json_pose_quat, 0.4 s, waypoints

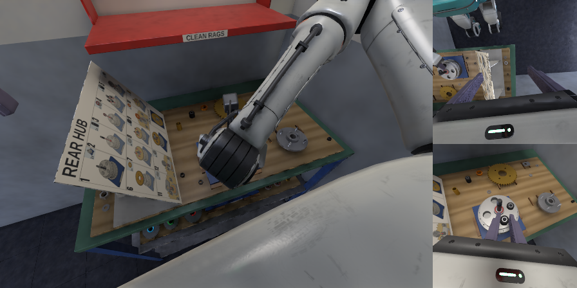R 378 -189 136, 55 -38 -74, -57 -82 0, 24. L 386 212 382, 0 0 -100, 0 100 0, 128. Base. Head -24 52. Camera 139 -30 500, 57 -25 -79, -40 -92 0
{"right": {"position": [0.378, -0.189, 0.136], "rotation": [0.107, 0.891, -0.277, 0.343], "gripper": 0.024}, "left": {"position": [0.386, 0.212, 0.382], "rotation": [0.000, -0.001, 1.000, 0.000], "gripper": 0.128}, "base": [0.000, 0.000, 0.000], "head": [-0.415, 0.904]}

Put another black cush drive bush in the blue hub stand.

{"right": {"position": [0.378, -0.189, 0.122], "gripper": 0.000}, "head": [-0.413, 0.904]}
